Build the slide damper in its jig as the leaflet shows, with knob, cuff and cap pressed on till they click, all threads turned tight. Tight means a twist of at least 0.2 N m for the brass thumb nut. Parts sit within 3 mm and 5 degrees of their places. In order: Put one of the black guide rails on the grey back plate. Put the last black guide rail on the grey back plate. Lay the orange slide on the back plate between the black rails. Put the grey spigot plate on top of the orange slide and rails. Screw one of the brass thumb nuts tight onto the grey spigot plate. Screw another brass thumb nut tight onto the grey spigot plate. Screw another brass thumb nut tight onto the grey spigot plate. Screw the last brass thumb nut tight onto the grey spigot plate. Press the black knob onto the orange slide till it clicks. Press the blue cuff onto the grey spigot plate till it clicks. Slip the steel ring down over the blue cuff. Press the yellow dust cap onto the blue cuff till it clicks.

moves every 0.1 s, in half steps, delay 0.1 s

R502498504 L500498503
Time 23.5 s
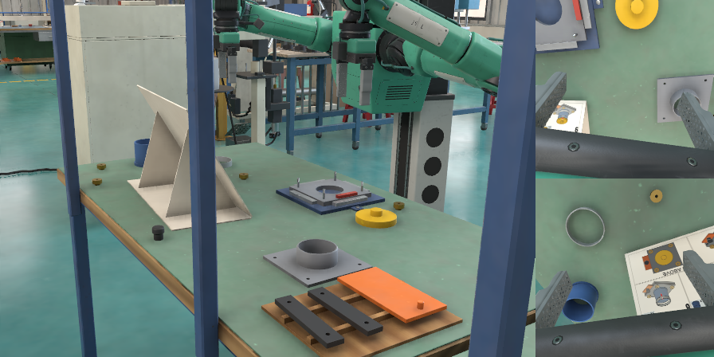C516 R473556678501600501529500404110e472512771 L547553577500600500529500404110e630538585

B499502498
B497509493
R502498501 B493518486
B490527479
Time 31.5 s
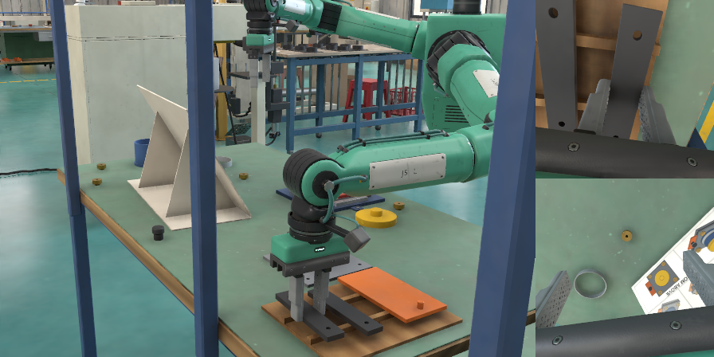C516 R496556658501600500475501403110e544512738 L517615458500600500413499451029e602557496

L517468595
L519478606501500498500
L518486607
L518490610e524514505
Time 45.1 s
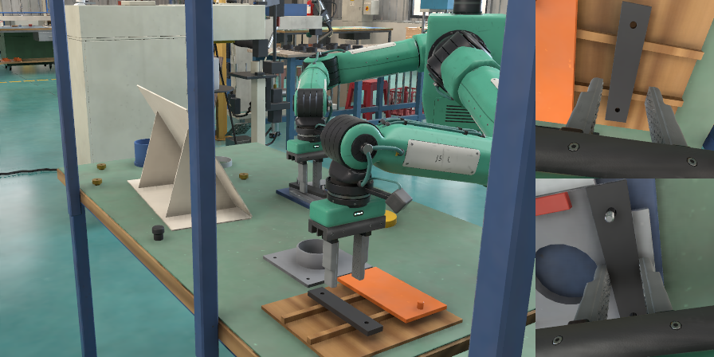C516 R528616614502600498415501447029e541552707 L531606464500600500415500447042e616566499

hold
R496502505
R498506503
R498508503
R500508503
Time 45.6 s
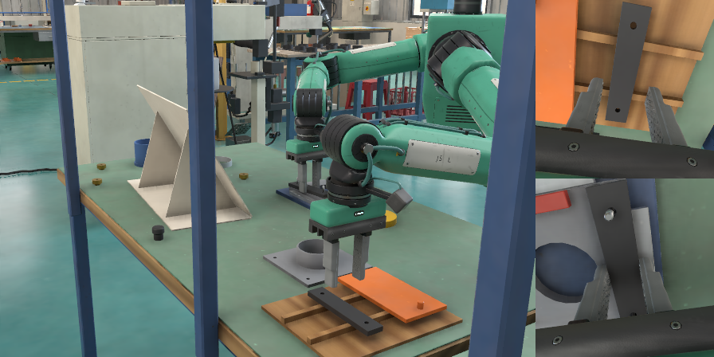C516 R528616614503600498415501447029e541552707 L531606464500600500415500447042e616566499

R503508502
hold
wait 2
R502502504
R502496504503496500500
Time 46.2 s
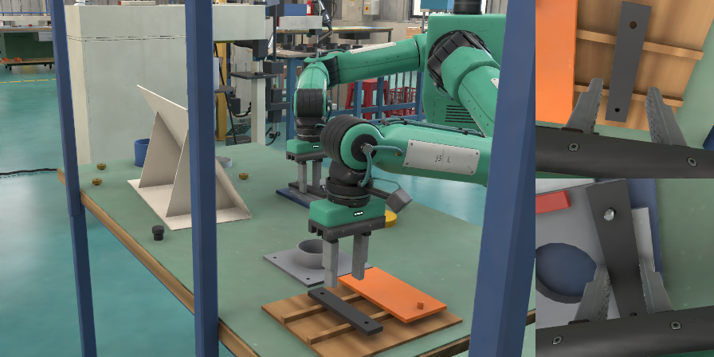C516 R528616614502600498415501447029e541552707 L531606464500600500415500447042e616566499

R500494507
R497496508502496501500
R497500508
R497504508
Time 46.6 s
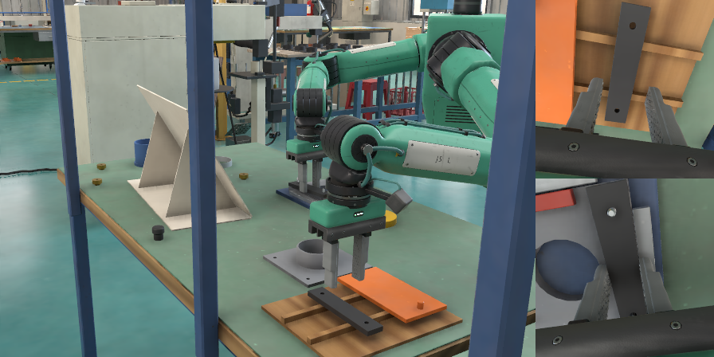C516 R528616614503600499416502446029e540552707 L531606463500600500415500447042e616566499

R497506508
R498510506
R499508504502500501500
R502508501
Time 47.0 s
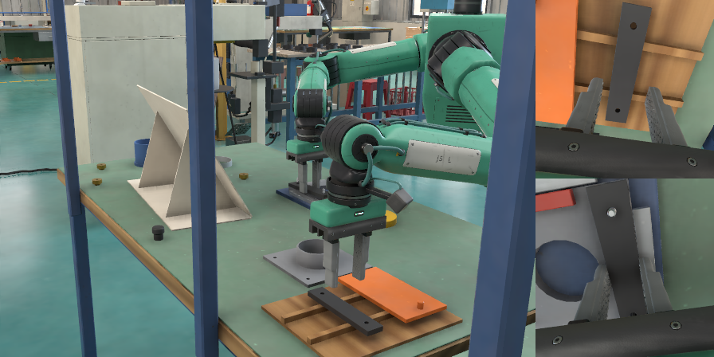C516 R528616614502600499416501445029e541552707 L531606463500600500415500447042e616566499

R502504501498502499500
hold
hold
R503502502
R503500502498500499513
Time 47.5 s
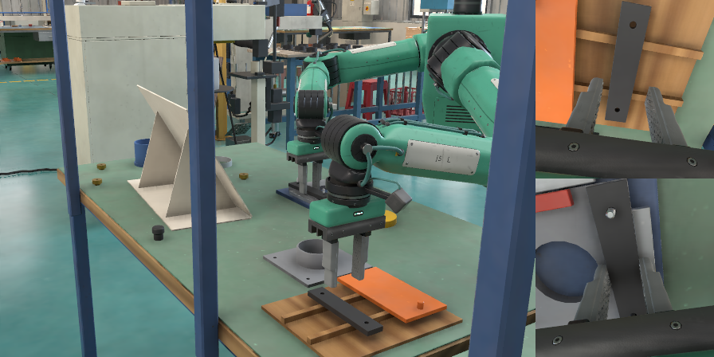C516 R528617614501600500416501446029e541552706 L531606464500600500415500447042e616566499

hold
hold
hold
hold
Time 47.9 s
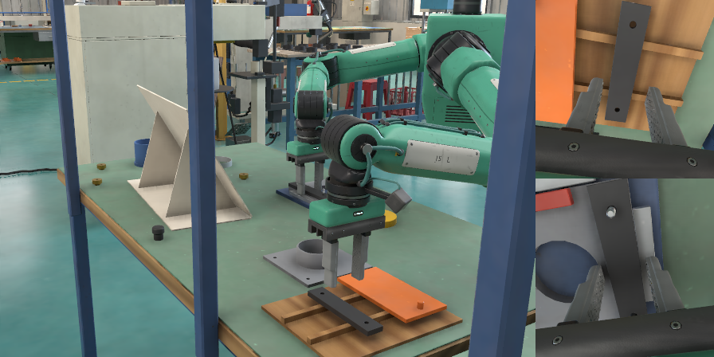C516 R528617614502600500416501446042e541552707 L531606464500600500415500447042e616566499

hold
L504516501500498500500
L504536501
L504542501
L502540501
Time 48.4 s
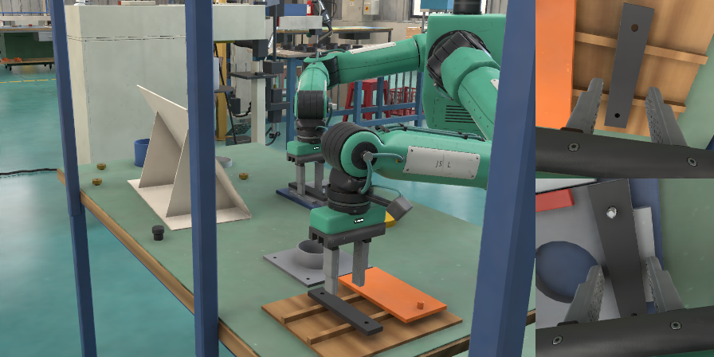C516 R528617614502600500416501446042e541552707 L531610464500600500416500446042e617567499

R502498501 L503534502499498502500
L504526501
L504514501
hold
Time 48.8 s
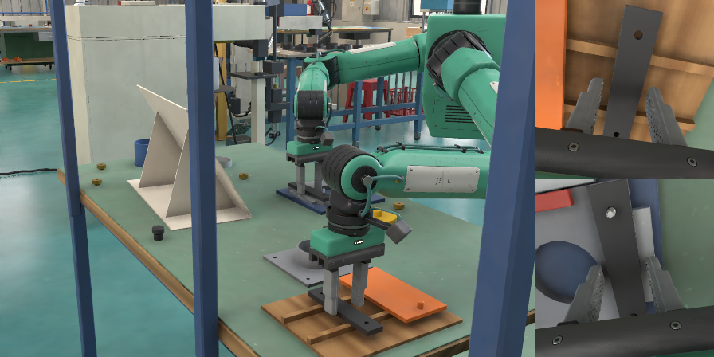C516 R528617614502600500416501446042e541552707 L532618464500600500416500446042e618569500

L502498501
L502498501500500500460
L502498501500500500460
L502496501500500500461
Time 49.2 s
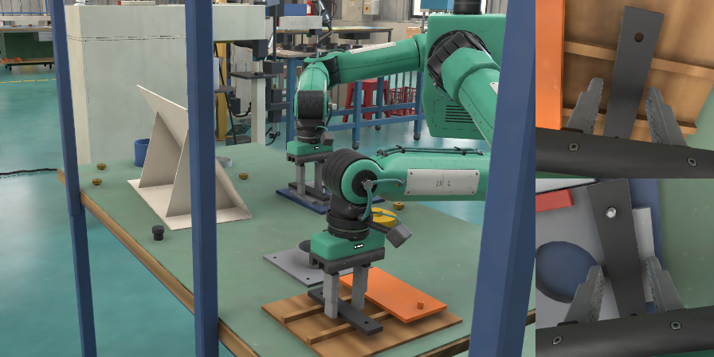C516 R528617614502600500416501446042e541552707 L531619463500600500416500446039e617570500

hold
hold
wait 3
R502472507500500503500 L501474518
R503446517502502504500 L502454538500502500500
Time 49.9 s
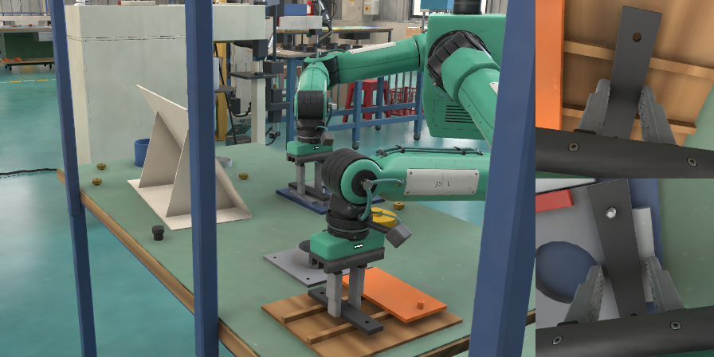C516 R528617614502600500416501446042e541552707 L531618463500600500416500446029e617570500

R507438548500504503500 L499454569e510496500
R510448577499508502500 L499468596502502501500
R514460597500510500500 L500478609
R515472605500512500500 L499486613503502500500
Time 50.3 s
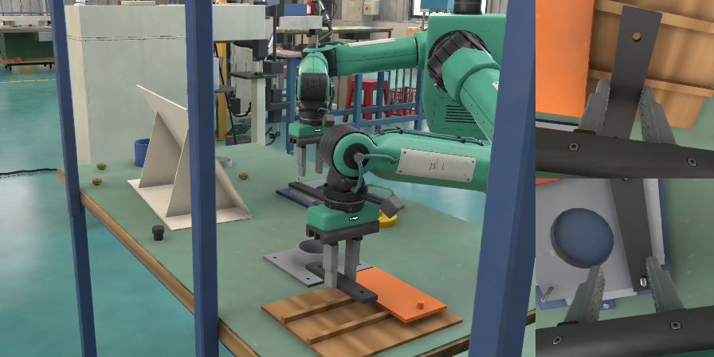C516 R529606623500600500414500449042e539545717 L531611476500600499415499447029e620570501

R515480608500514500500 L498492610
R515484608501516498500 L498494610501502498500
R517486609501520498500 L500494612e491500499
R515486608500522500500 L501494610502502501500e487498498
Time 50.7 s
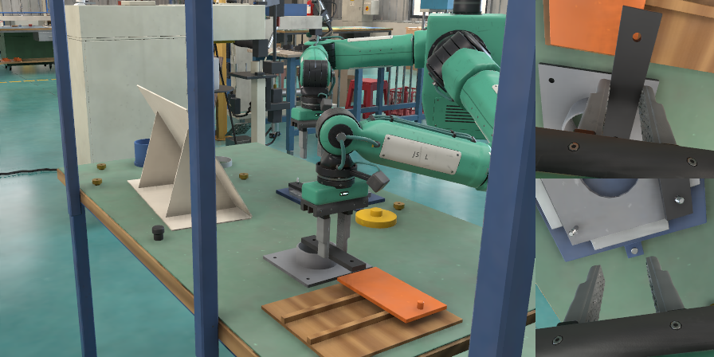C516 R531601646500600500409500458042e542542739 L529609500500600499415500448029e621573502

R515488608500526500500 L501496610e481500499
R518488607501530498500 L500496612e471496496
R520484609501536498500 L502494613503502500500
R519482606501538498500 L504494610
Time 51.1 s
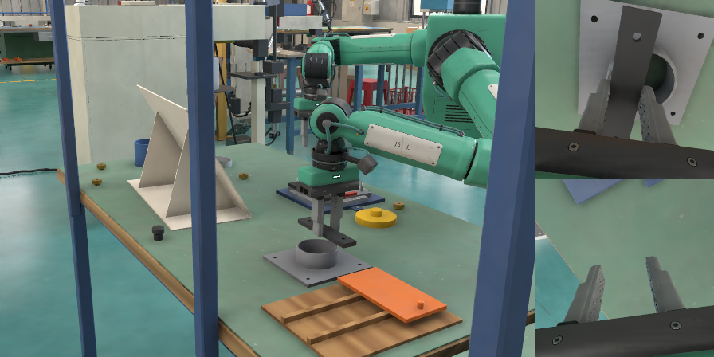C516 R534599669500600500403500476042e551541761 L529608523499600499414499448029e617572501

R522478605500542500500 L506492611
R525476605500544500500 L508492610
R526476603500546500500 L508492610
R525478598501544498500 L507492609
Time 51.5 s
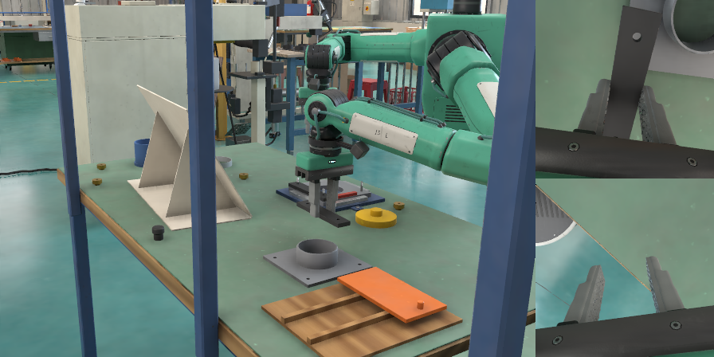C516 R538594692500600500400500507042e565539782 L529607547499600499414499449029e607569499

R521480580501538498500 L505492608501500498500e399410486
R516486556500528500500 L504494602e387380492
R509492531502516501500 L502498578e397366502
L502498551503498500500e417354511
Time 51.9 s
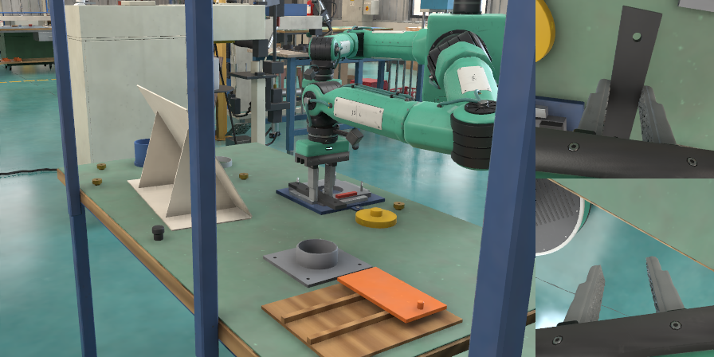C516 R542591709500600500406500534042e579537795 L529606570500600499414499449029e587551497

R503498502 L503498537e423330528
L504498532e426346543
L502496534e434386546
L502498538e440430545
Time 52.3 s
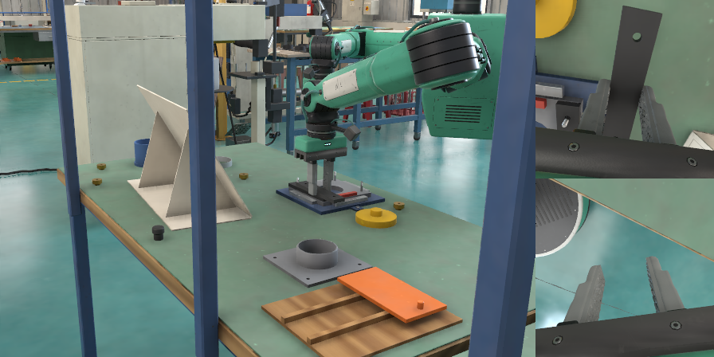C516 R542590710500600501407500536042e580536795 L529606579500600499414499449029e570519502

L500500554500498500500
L500502582
L501502590501500498500e395436606
L501504573e425458586
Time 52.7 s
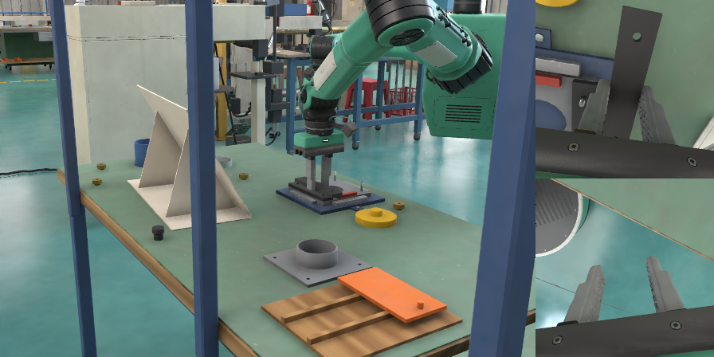C516 R542590710500600501407499536042e580536795 L529606591499600499415499448029e552503516

L502502541
L502500514
L502498501
hold
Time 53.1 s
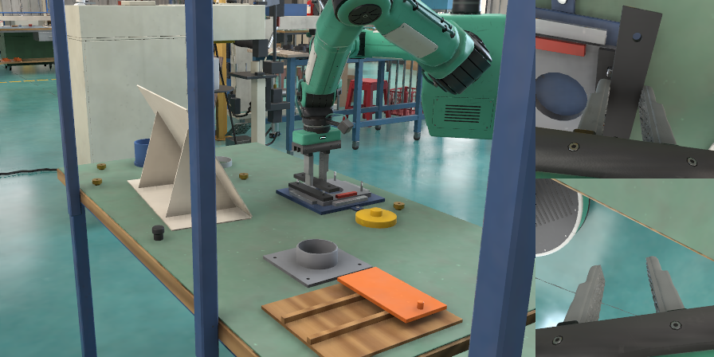C516 R542590711500600501407500536042e580537795 L528607601500600500415500448029e542497528

hold
hold
hold
L501500498
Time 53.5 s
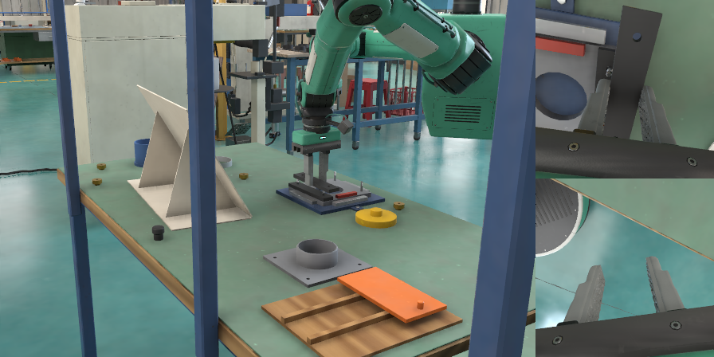C516 R542590711500600501407500536042e580537795 L528607601500600500414500448029e542497528

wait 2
L503498500
hold
B499498500
B496490500
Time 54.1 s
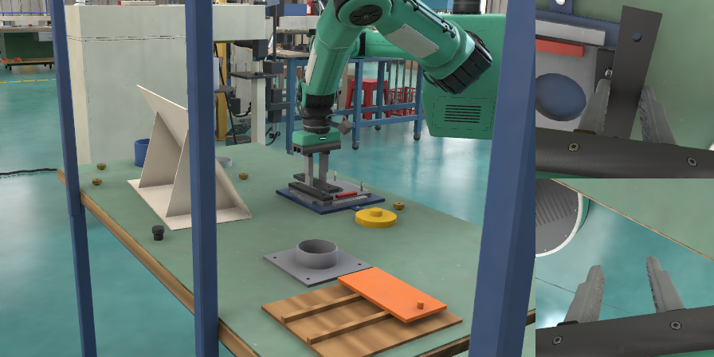C516 R542590711500600501407500536042e580537795 L528607601500600500414500448029e542497527

B490476501
B484462501
B479453501
B477449501
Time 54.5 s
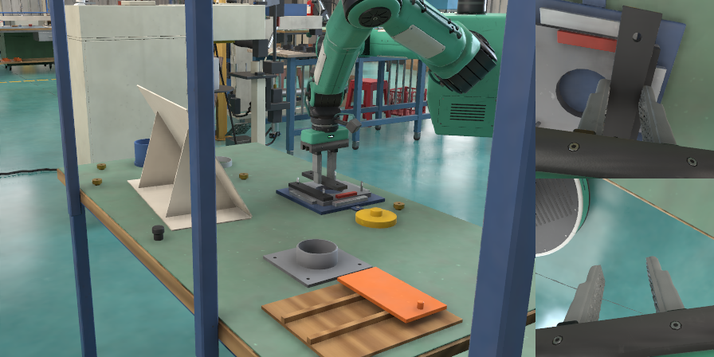C516 R549590720500600501407500536042e586537803 L536607611500600500415500448029e548497535

B478450502
B482457502
B486468501
B492482500
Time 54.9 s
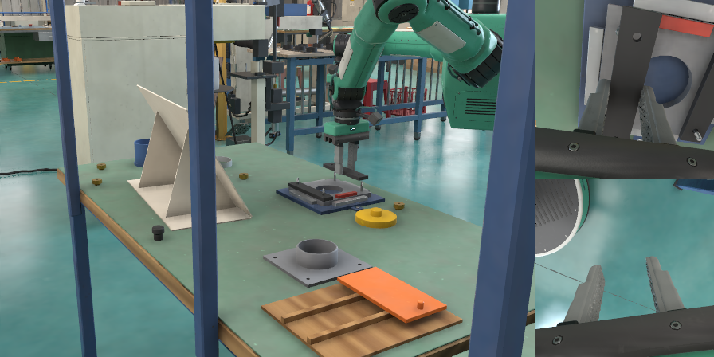C516 R563590738500600500407500536042e599537821 L550607628500600500415500448029e563497553

hold
hold
hold
hold
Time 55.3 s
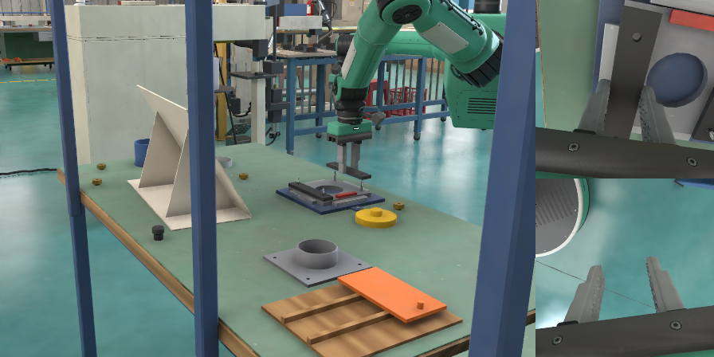C516 R564590739500600501407500536042e602537824 L551608629500600500415500448029e566497556

hold
hold
hold
hold
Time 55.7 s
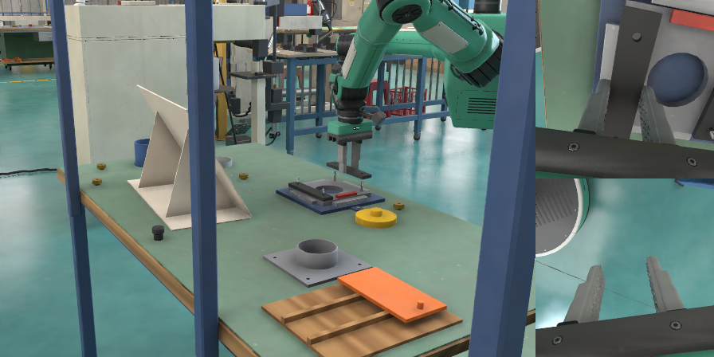C516 R565590740500600500407500536042e602537825 L552607630500600500415500448029e566497556

hold
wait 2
L502506497500498500500
L502514494
L502518494
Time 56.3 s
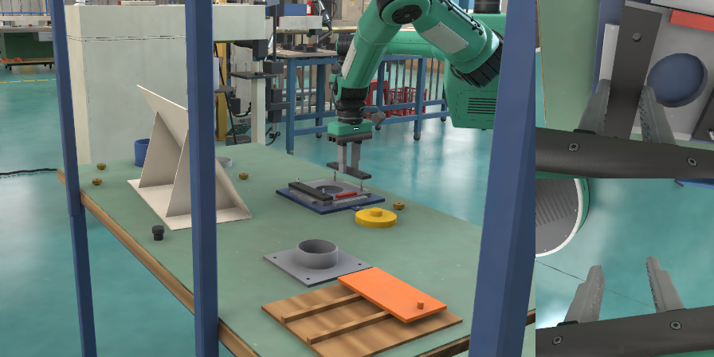C516 R564590740500600501407500536042e602537825 L552608630500600500415500447029e565498556

L504518498
L503510500
L502502501
hold
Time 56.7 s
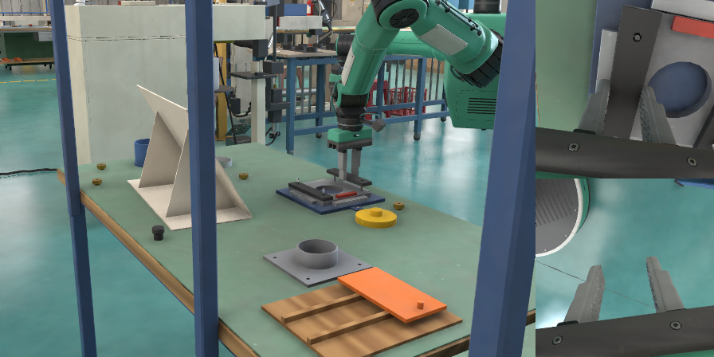C516 R564590740500600501407500536042e602537825 L552612629500600500415500447029e564499557

hold
L503510500
L501522498
L500524500
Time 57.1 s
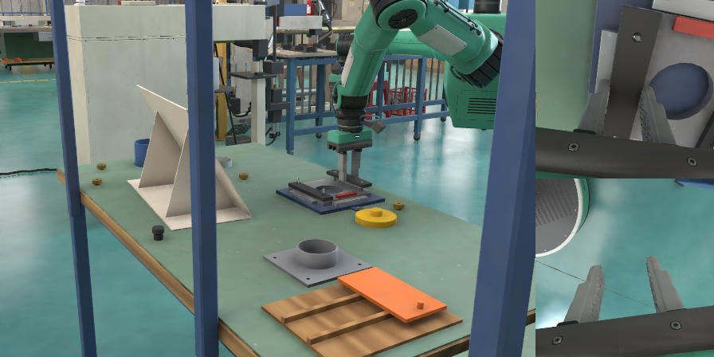C516 R564590739500600501407500536042e602537825 L552613629500600500415500447029e563500557

L502516501
L503506502
hold
L503500500
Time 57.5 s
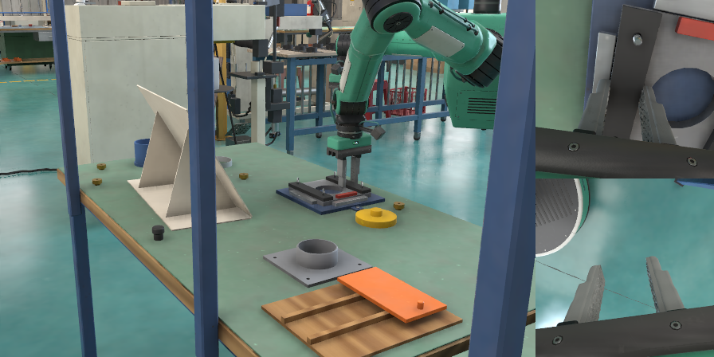C516 R564590740500600501407500536042e602537825 L552616629500600500415500447029e561501559

hold
L503500500500498500513
hold
L503500500500500500500
hold
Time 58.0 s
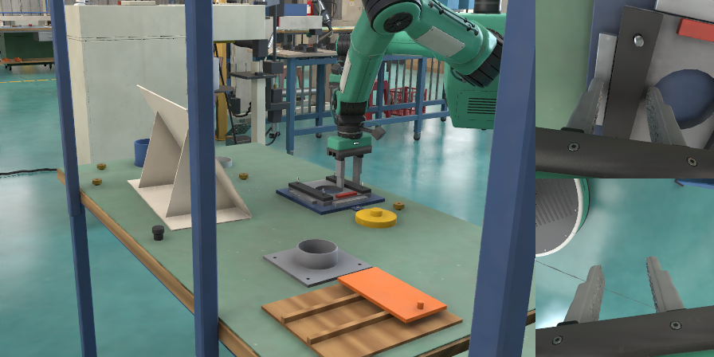C516 R564590740500600501407500536042e602537825 L552617629500600500416500446042e561502559

hold
hold
L501474496500498500500
L501450486500490500500
L503446455499474502500
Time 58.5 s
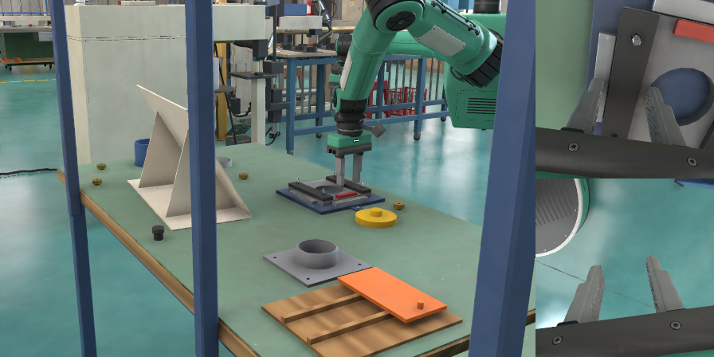C516 R564590740500600501407500536042e602537825 L552613628500600500416500445042e562501558

L507456426499460502500
L509472420500458500500e604546405
L506488430500464500500e591560423
L504494436497468500540e588586431
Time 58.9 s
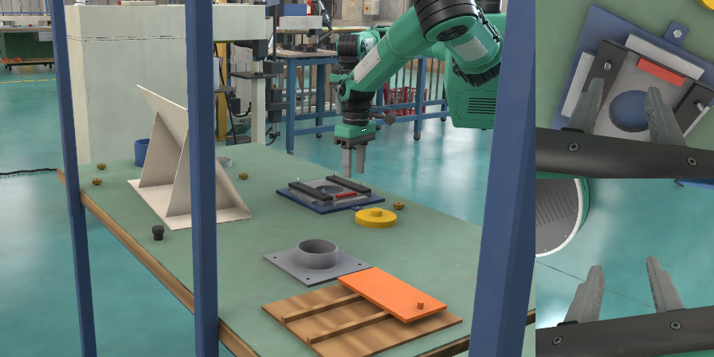C516 R565590739500600501407500536042e602536825 L553605614500600501434500425042e582504540

L505496446497474500540e580586445
L506496458498480499540e554540470
L504498464498482499540e526478494
L505496466497484500528
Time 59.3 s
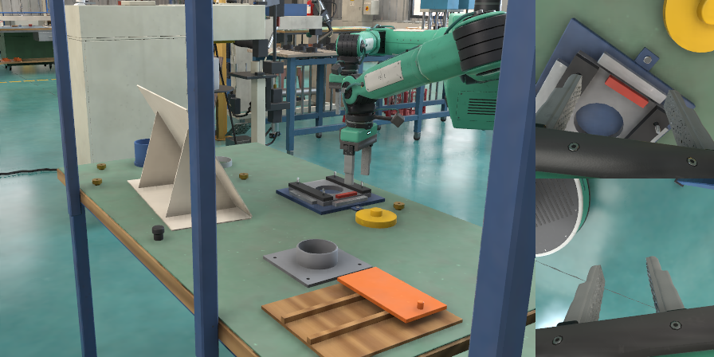C516 R564590739500600501407500536042e602537825 L554605604500600501448501415082e599519529

L506498468497484500500
L506498468500484500500
L504498461500480500500
L506498435500466500500e537440510
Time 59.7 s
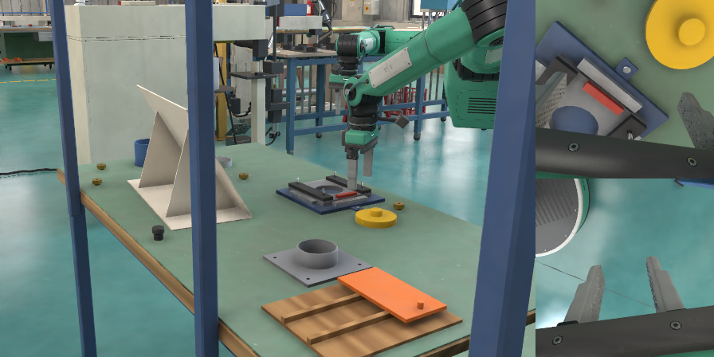C516 R564590740500600501407500536042e602537825 L555605596500600500459500409110e603506531

L507498409500454500500e551428515
L508496394499448502500
L508498394497446500500
L507500396498444499500
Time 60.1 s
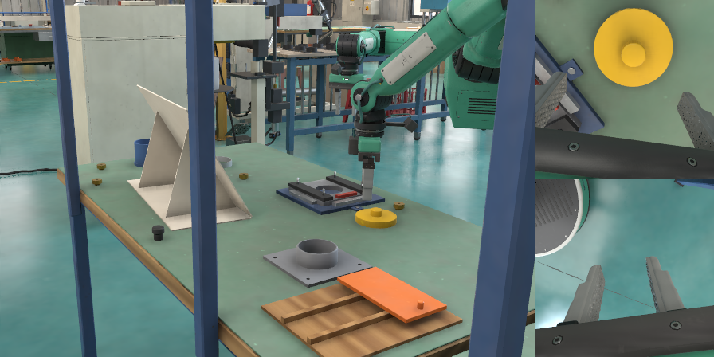C516 R565590739500600501407500536042e602537825 L557605577500600500492500400110e612491534

L507500396498444499500
L506498398500446500500
L505498395500444500500
L504498394497444500500
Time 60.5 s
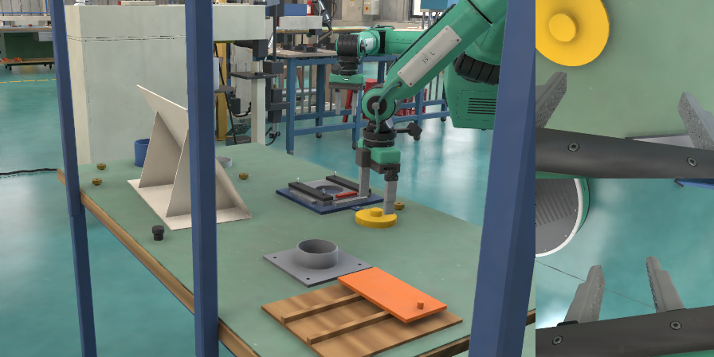C516 R564590739500600501407500536042e602537825 L558606554500600501533501406110e620484537

L502496395497444500500
L502496395498442499500
L503496398498442499500
L502498395498440499500
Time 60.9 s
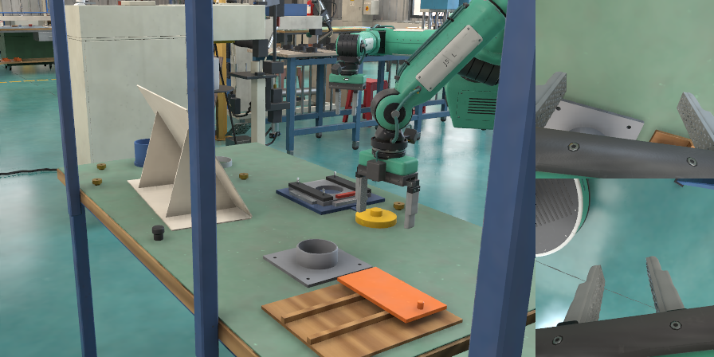C516 R564590739500600501407500536042e602537825 L559605532501600500569500428110e624484537

L504498394499440502500
L504498394499440502500e489516492
L502498395497438500500
L502498395498438499500
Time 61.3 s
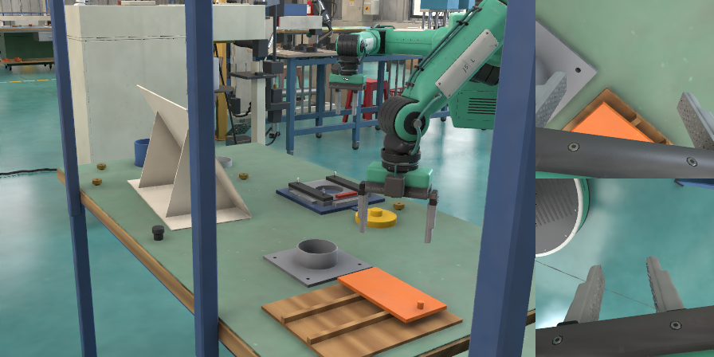C516 R564590739500600501407500536042e602537825 L559605509500600500594500466110e624487535

L504498396500440500500
L505498395499438502500
L505498395497438500500
L504500396498438499500
